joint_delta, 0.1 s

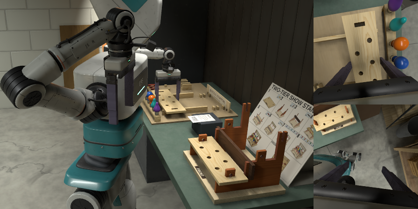R joints 27 119 29 122 149 -115 47, 180 -320 371, 0 0 -100, 0 -100 0, 128. L joints 93 132 -95 110 87 -87 -84, 129 616 54, 0 0 -100, -88 -47 0, 107. Torso joints 393. Base. Camera 498 -1252 786, -21 90 -37, 97 23 2

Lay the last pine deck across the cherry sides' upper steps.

R500500500500500499500500 L498500507503503495503490
